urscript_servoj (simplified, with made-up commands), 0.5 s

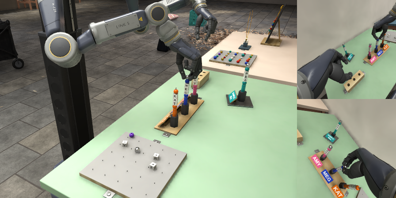R joints 22 35 -62 90 19 -70 21, 520 -19 147, -1 0 -100, 91 41 -1, 6, tips 15 36 124, 24 57 125, 6 58 125, -10 40 60, -21 39 54. L joints 68 24 -35 95 62 -92 -31, 451 302 205, 1 -41 -91, -93 33 -15, 18, tips 15 -23 124, 15 -71 126, 6 -43 74, -10 -40 66, -21 -39 59. Torso joints 705. Base. Camera 824 -792 487, -45 76 -47, 86 51 0
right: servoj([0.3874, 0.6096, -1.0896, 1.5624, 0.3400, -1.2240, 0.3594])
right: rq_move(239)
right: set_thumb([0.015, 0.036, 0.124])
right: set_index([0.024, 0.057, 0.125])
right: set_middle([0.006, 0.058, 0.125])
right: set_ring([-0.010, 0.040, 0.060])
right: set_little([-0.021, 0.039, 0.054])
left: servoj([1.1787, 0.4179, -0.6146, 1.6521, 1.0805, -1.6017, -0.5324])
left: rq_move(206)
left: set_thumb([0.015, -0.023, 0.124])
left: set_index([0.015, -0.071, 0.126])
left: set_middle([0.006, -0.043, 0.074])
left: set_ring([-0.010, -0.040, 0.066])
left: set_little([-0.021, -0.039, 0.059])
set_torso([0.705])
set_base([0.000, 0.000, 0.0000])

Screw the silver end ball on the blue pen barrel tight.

right: servoj([-0.0977, 0.6943, -0.8720, 1.3262, -0.1322, -1.7582, 1.4606])
right: rq_move(255)
right: set_thumb([0.016, 0.046, 0.121])
right: set_index([0.022, 0.052, 0.123])
right: set_middle([0.006, 0.054, 0.123])
right: set_ring([-0.010, 0.041, 0.057])
right: set_little([-0.021, 0.040, 0.052])
left: servoj([1.1782, 0.4188, -0.6145, 1.6517, 1.0808, -1.6014, -0.5319])
left: rq_move(207)
left: set_index([0.015, -0.070, 0.125])
left: set_little([-0.021, -0.039, 0.060])
set_base([0.000, 0.000, -0.0001])
